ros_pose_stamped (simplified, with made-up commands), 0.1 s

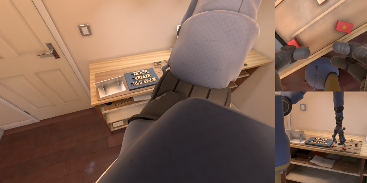R 208 -797 70, 1 0 -100, -98 -19 -1, 38, tips 0 -31 159, 15 29 160, -15 29 160. Base. Head -59 51. Camera 91 -75 710, 33 -53 -78, -86 -52 0
pose: {position: {x: 0.2077, y: -0.7974, z: 0.0703}, orientation: {x: -0.771, y: 0.637, z: -0.006, w: 0.002}}
gripper: {position: 0.0382}
thumb: {thumb_x: 0.0000, thumb_y: -0.0315, thumb_z: 0.1589}
index: {index_x: 0.0152, index_y: 0.0292, index_z: 0.1601}
middle: {middle_x: -0.0152, middle_y: 0.0292, middle_z: 0.1598}
base: {forward: 0.0000, left: 0.0000, turn_left: 0.000}
head: {pan: -1.026, tilt: 0.889}

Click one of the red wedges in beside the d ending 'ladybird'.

pose: {position: {x: 0.1724, y: -0.8292, z: 0.0604}, orientation: {x: -0.814, y: 0.581, z: -0.005, w: 0.001}}
gripper: {position: 0.0384}
index: {index_x: 0.0152, index_y: 0.0284, index_z: 0.1600}
middle: {middle_x: -0.0152, middle_y: 0.0285, middle_z: 0.1597}
head: {pan: -1.024, tilt: 0.889}
